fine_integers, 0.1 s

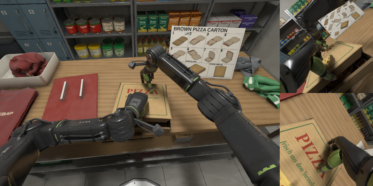R 596 -39 65, -30 -13 -94, 88 35 -33, 67, tips 16 -10 123, 15 102 125, 6 43 74, -10 40 66, -21 39 60. L 426 -15 111, 38 -13 -92, -88 27 -40, 70, tips 16 12 122, 15 -103 125, 6 -43 75, -10 -40 66, -22 -39 59. Base. Head 0 49. Camera 102 0 577, 66 0 -75, 0 -100 0
59559,-3919,6454,-16380,-24281,4175,6729,1588,-965,12340,1462,10189,12454,642,4339,7432,-977,4035,6584,-2107,3901,5965,42605,-1505,11062,-17024,23087,-4841,7005,1588,1215,12198,1529,-10254,12474,573,-4324,7465,-978,-3993,6604,-2166,-3906,5907,0,0,0,-16,8502

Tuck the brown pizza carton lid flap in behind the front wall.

59387,-3746,6565,-16112,-24141,4575,5486,1513,-1247,12316,1638,9204,12666,640,4339,7442,-984,4028,6495,-2080,3894,5970,42974,-1499,12778,-16852,22864,-5199,5449,1196,634,12268,1502,-10509,12395,572,-4323,7455,-980,-4004,6534,-2150,-3906,5911,1,16,4,8,8484
